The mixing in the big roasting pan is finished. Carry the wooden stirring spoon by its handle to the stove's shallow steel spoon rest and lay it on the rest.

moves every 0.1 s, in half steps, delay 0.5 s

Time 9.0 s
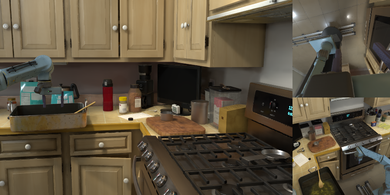C509 R379572611500600499598500518072e334548549

hold
B500497501
B500489505
B500478510
B499467515
B499457520
B499449524
B497443526
B495439527
B494435529
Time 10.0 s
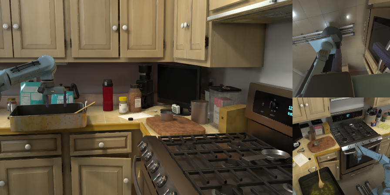C509 R383572614500600499598500520072e338548550

B493435530
B492438529
B490441528
B490446525
B491453522
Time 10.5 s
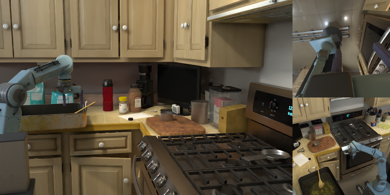C509 R403572623500600499596500530072e362548555

B492463518
B493472514
B495482509
B498492504
hold
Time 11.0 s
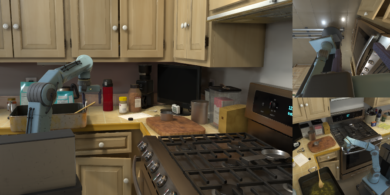C509 R425572633500600499592500539072e392548561

hold
hold
hold
hold
hold
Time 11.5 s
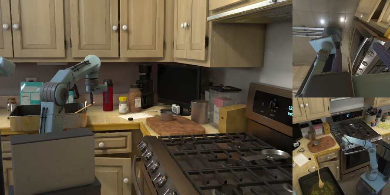C509 R431572636500600499590500543072e404548564

hold
R500502500e499488496
Re498480492
Re498476492
Re499476494
Re498472492
Re500468492
Re500466492
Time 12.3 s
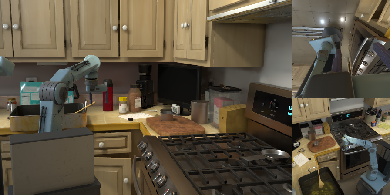C509 R431572636500600499590500543072e403547563

Re498462492
Re498460492
Re499458494
Re499458496
Re500458498
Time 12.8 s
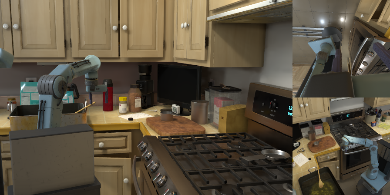C509 R431572636500600499590500543072e403540561

R500500502e500458498
Re500458500
Re500458500
Re500458500
Re500458502
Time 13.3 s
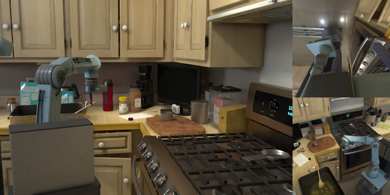C509 R431572635500600499590500543072e403529560

Re501458504
R502500500e501458504
Re501460506
Re501460506
Re502460508
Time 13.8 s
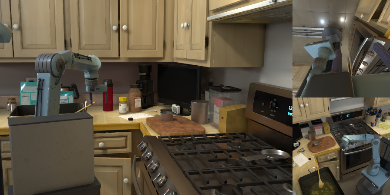C509 R431572636500600499590500543072e403517559

Re500464508
Re500470508
Re501476506
R500498500e501480506
Re501484506
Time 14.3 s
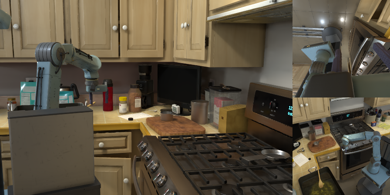C509 R431572635500600499590500543072e403506561

hold
R500498500e501492504
hold
hold
hold
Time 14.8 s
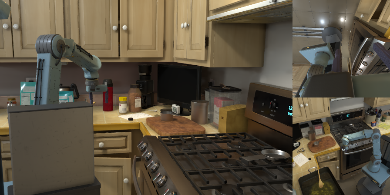C509 R431572635500600499590500543072e403498562

hold
R500500508500496498500
R499500521501492498500
R495502538503484497500
R494504551505476495500
R491506566504470493500
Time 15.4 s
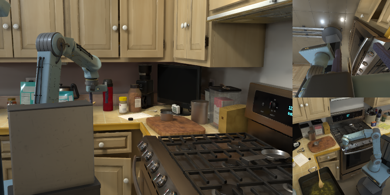C509 R431572635500600499590500543072e403496563

R491506574506466492500
R490506577506464492500
R489506575507464494500
R490506577507464494500
R492506578508464492500
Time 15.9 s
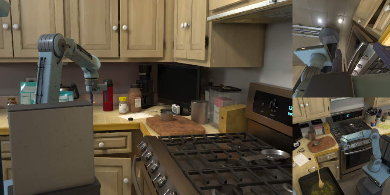C509 R430573643503600502585497553072e403498568

R490504577508466492500
R490504577506466492478
R490506578506464492500
R490508578508464492500
R490506577509464494500
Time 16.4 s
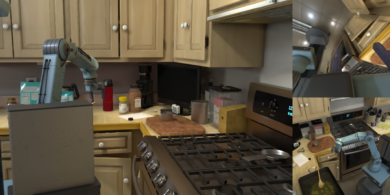C509 R428574664508599509562488578072e403503583

R490504577507464494500
R492506576506466492500
R490506577506466492500
R489506575507466494500
R492504568507468494500
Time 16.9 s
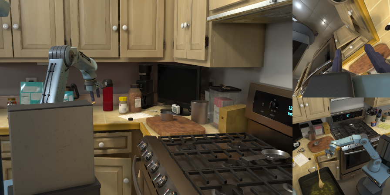C509 R425576685510598518532479593050e404510597

R491504558507472494500
R493504547505478495500
R495502532503486497500
R498500519502492500500
R498500509502496500500
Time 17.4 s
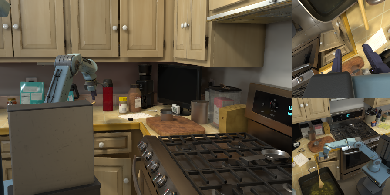C509 R422578706509596527499473596050e407521611

R499500502
hold
hold
R497506505
R493512512500500498500
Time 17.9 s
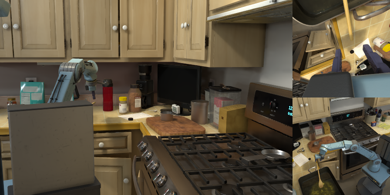C509 R420578717507595532480470593050e408530619

R485522522499498496500
R482530529501498496484
R485536530
R490534527500500498500
R494530520
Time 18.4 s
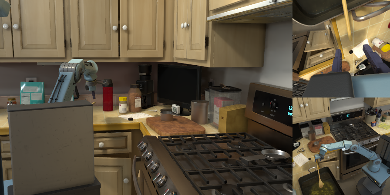C509 R420579717507594532480470593050e408530620

R499524513
R500516508
R500514508
hold
hold
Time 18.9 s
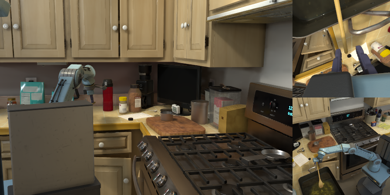C509 R416587724509594532478470593034e405538626

R500500500500500500466
R500500500
hold
hold
hold
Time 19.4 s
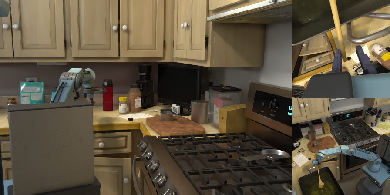C509 R415591727509594532478471593034e405542629

hold
hold
hold
R500496500
R500492500
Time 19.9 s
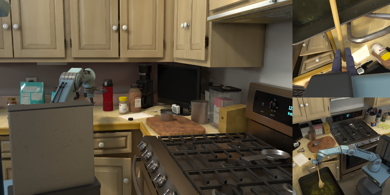C509 R415591727509594532478471593009e405542629

R502490500
R502488500
R502480500500500502500
R504470499501500506500
R507462496499500515500
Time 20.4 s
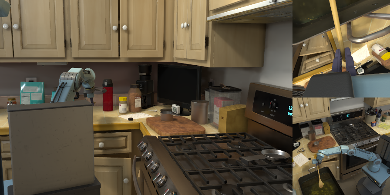C509 R415591727509594532478471593009e405542629

R510454491500500525500
R508452482499506529500
R509452471499514531500
R505464460498522525500
R502476450498530517500
